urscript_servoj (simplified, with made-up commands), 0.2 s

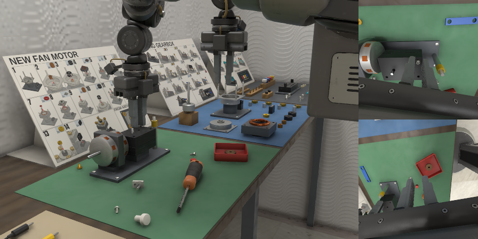R joints 120 23 -107 133 -68 17 105, 390 -151 197, 0 0 -100, -100 -7 0, 18. L joints 99 -8 -112 65 -73 18 147, 570 -13 93, 0 0 -100, -29 -96 0, 14. Torso joints 749. Base. Camera 57 739 345, 45 -85 -26, -89 -46 -1
right: servoj([2.0885, 0.3932, -1.8676, 2.3156, -1.1856, 0.2905, 1.8374])
right: rq_move(214)
left: servoj([1.7288, -0.1409, -1.9485, 1.1352, -1.2726, 0.3064, 2.5732])
left: rq_move(222)
set_torso([0.749])
set_base([0.000, 0.000, 0.0000])

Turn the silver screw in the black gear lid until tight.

left: servoj([1.7275, -0.1392, -1.9457, 1.1345, -1.2750, 0.3089, 2.5769])
set_base([0.000, 0.000, -0.0001])
